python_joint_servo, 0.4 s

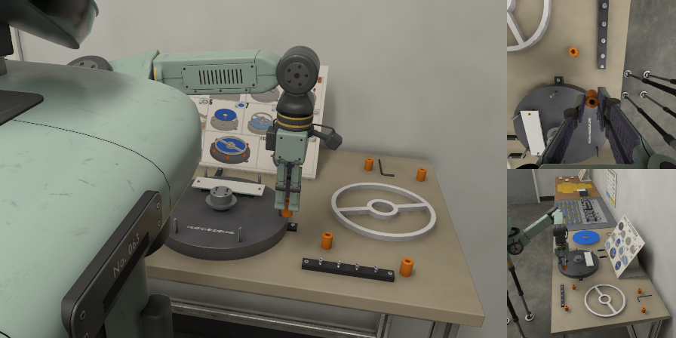R joints -25 114 73 109 62 97 0, 566 -250 134, 1 0 -100, -100 1 -1, 20. Torso joints 603. Base. Camera -221 -300 589, 88 13 -45, 17 -98 4
arm.servo_j([-0.434, 1.993, 1.266, 1.911, 1.077, 1.690, 0.007])
arm.gripper.move(0.020)
torso.move(0.603)
base.move(0.000, 0.000, 0.000)

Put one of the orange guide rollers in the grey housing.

arm.servo_j([-0.671, 1.938, 1.172, 2.085, 1.051, 1.718, 0.054])
arm.gripper.move(0.014)
